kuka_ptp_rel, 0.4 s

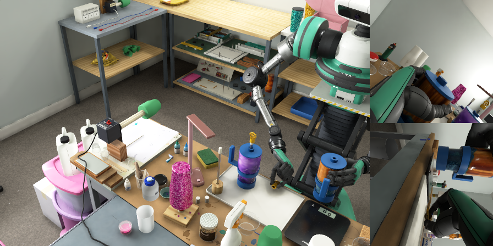R joints 23 41 -60 100 -29 -14 9, 501 -58 42, 84 -1 -54, 11 98 17, 5, tips 15 34 124, 15 62 125, 6 45 63, -10 42 56, -22 42 51. L joints 40 62 -89 115 98 53 31, 445 102 184, 50 -86 -5, -85 -48 -23, 69, tips 35 -6 124, 20 -93 124, 2 -88 125, -15 -86 122, -29 -85 110. Torso joints 286. Base. Camera 1502 287 1051, -63 -51 -58, -63 78 0

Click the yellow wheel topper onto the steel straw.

R: PTP_REL {A1 -3.39, A2 -4.63, A3 4.28, A4 0.51, A5 0.16, A6 -6.91, A7 9.47}
R: GRIP(0.0)
L: PTP_REL {A1 0.02, A2 0.04, A3 0.02, A4 0.07, A5 0.05, A6 -0.02, A7 -0.05}
L: GRIP(54.6)
